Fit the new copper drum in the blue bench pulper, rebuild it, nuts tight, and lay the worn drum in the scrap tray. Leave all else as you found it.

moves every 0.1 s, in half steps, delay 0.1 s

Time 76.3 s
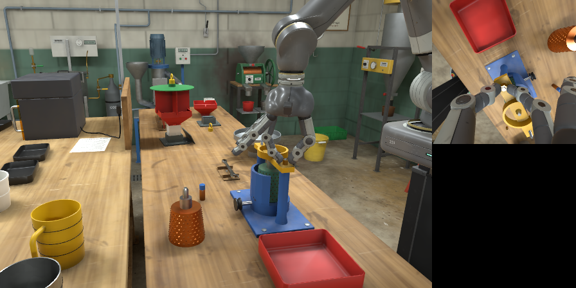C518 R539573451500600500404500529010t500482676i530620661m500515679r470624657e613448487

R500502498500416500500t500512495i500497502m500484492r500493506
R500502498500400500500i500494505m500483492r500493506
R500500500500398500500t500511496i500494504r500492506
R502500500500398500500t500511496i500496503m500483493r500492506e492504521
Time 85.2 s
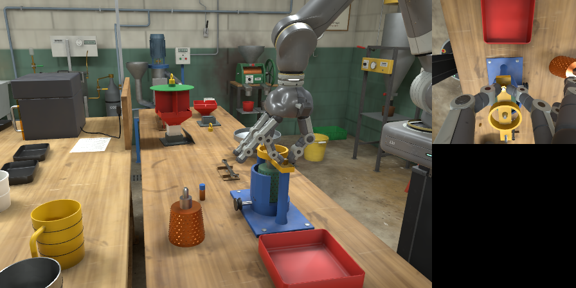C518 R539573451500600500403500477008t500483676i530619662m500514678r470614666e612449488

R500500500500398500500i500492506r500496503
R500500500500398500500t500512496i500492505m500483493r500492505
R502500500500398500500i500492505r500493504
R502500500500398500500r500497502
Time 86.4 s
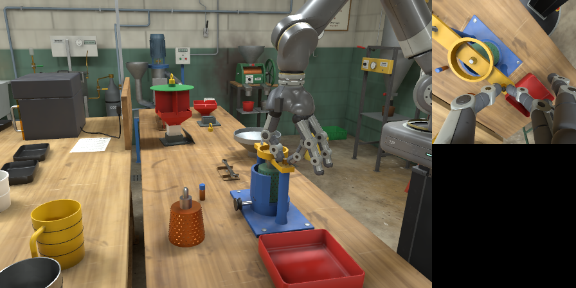C518 R539573451500600500590500456007t500483676i530596676m500514678r470596676e605454506

R502502500500482500500
hold
hold
R500500500t500506498m500491497
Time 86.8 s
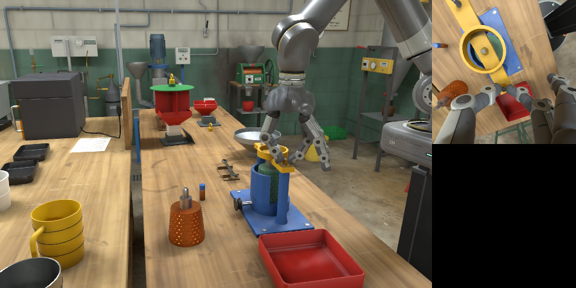C518 R539573451499600500596501471007t500483676i530596676m500514678r470596676e605455507

R500498500t500499500m500499500
R502498500t500498500m500501500
R500496500500508500500t500497500m500503500
R500496500500544500500t500497499m500504499
R500498500500582500500t500495500i500508496m500506500r500508496
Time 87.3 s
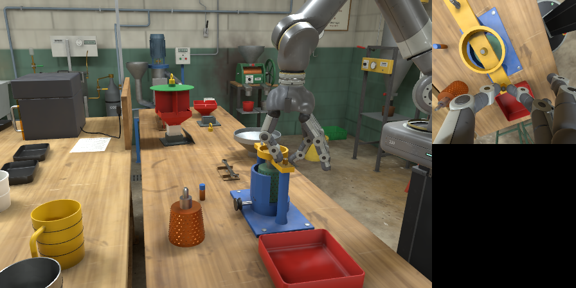C518 R539572451500600500593500464013t500480676i530595676m500516678r470596676e606454506

R500500500500598500500t500496500i500516491r500517490
R498500500500602500500i500517490r500522486
R498500500500602500500i500516489
R500500500500602500500i500512491r500512491
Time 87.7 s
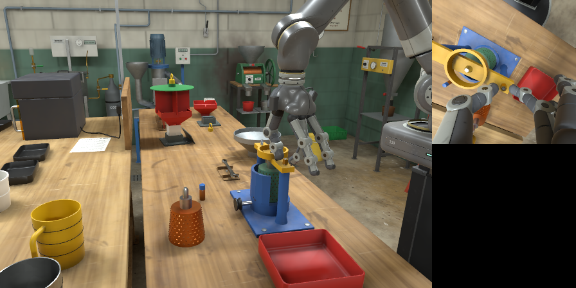C518 R539572451500600500553500415021t500476676i530609669m500521678r470611668e608452500

R500498500500602500500i500509493r500508494
R498498500500602500500i500506496
R498500500500602500500i500504497e506496485
R500500500500602500500i500503498r500501499
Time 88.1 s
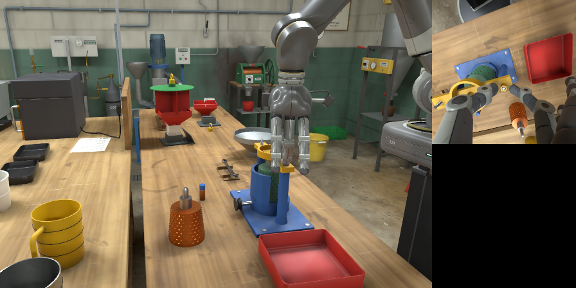C518 R539572451500600500468500405022t500476676i530623658m500521678r470624658e610450494

R500500502500602500500
R500500500500600500500
R500500500500600500500
R500500500500602500500t500505500m500495500
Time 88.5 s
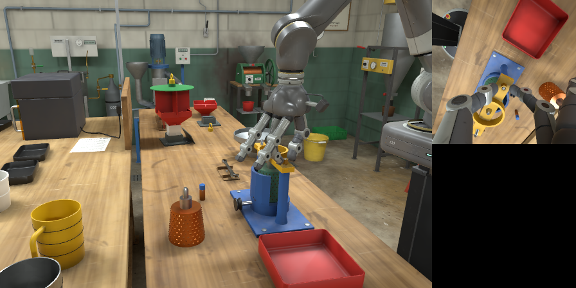C518 R539572451500600500410500456022t500476676i530625657m500521678r470625657e612449489

R500500500500602502500t500506500
R500502500500594502500t500506500m500494500
R500502502500558500500t500506500m500494500
R500502502500520500500t500501500m500494500
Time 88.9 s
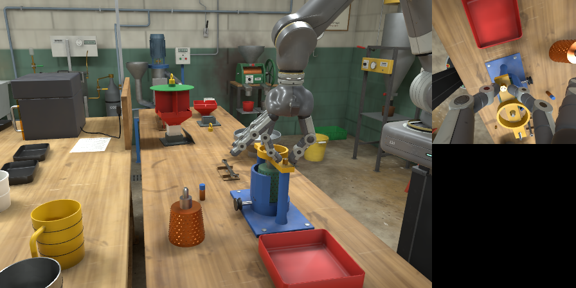C518 R539572451500600500403500526012t500481676i530625657m500516678r470625657e613448486

Rt500503499m500497499
R500504500500492500500t500507497i500497502m500491496r500496503
R500504500500456500500t500512495i500493506m500485493r500493506e492502515
R500502500500416500500t500513495i500493506m500483492r500493506
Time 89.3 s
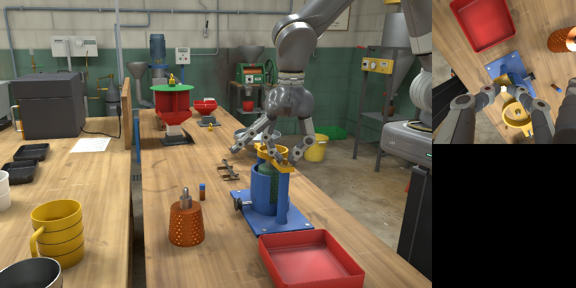C518 R539573451500600500403500523008t500482676i530623659m500514678r470622659e613449487

R500502500500400500500i500492506m500483492r500492506
R500500498500398500500i500492506r500492506
R500500500500398500500i500492506r500492506
R500502500500398500500i500492505r500492505
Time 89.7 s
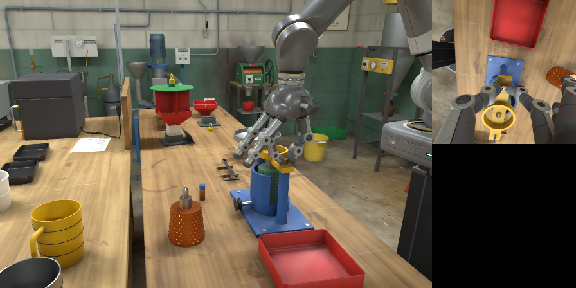C518 R539573451500600500413500450007t500483676i530613666m500514678r470613666e611449491

R500502500500398500500i500492505r500492505
R500500500500398500500i500492505r500492505e489508525
R500500500500398500500i500492505r500492504
R500502500500398500500
